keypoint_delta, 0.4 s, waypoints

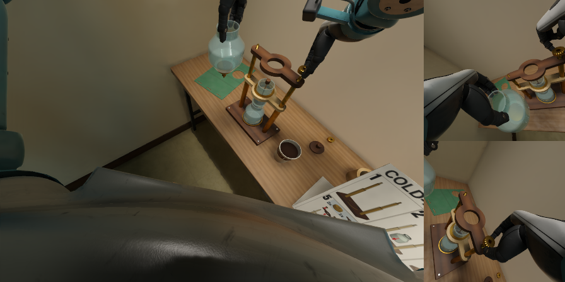R 245 245 328, -1 100 0, 39 0 92, 13, tips 15 27 124, 15 64 126, 7 44 65. L 43 188 396, 0 100 0, -48 0 -88, 49, tips 15 -12 125, 21 -76 125, 4 -77 125. Base. Camera 1350, 0 90 44, 100 0 0

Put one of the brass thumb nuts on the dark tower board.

R503503499503501512493501489t501505499i500494498m499500501 L500499500507500513493500487t501480497i499512498m501508498
